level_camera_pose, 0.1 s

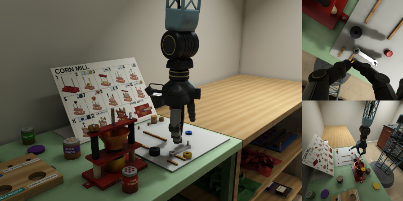R 79 342 791, 0 100 0, 27 0 96, 0, tips 0 -14 176, 30 124 157, 0 9 178, -30 124 157. Camera 431, 0 28 96, 100 1 0
R520586448500600500527500596000t500500500i500500500m500500500r500500500

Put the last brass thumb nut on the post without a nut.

R521584448500600500522500597014t500494500m500510500r500501500
